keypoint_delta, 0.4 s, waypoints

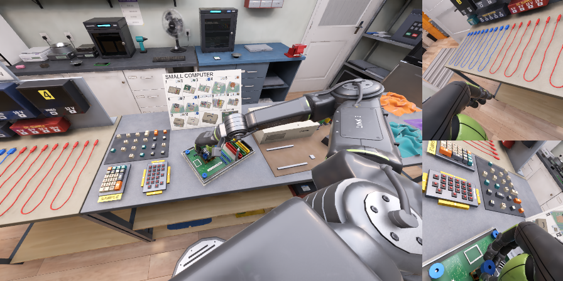R -24 487 356, 0 100 0, -90 0 44, 14, tips 15 31 124, 24 61 125, 6 58 125, -11 43 56, -22 42 51. L -568 355 -11, 0 100 0, 89 -1 -46, 96, tips 15 12 123, 21 -106 124, 4 -106 125, -13 -107 122, -28 -104 102. Base. Head -28 48. Camera 574, 0 74 67, 100 0 0

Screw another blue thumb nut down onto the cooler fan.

R500502498488500506512500494t500510497i499494498m500495498r500500500l500500500 L500500500 B500500500 E502500
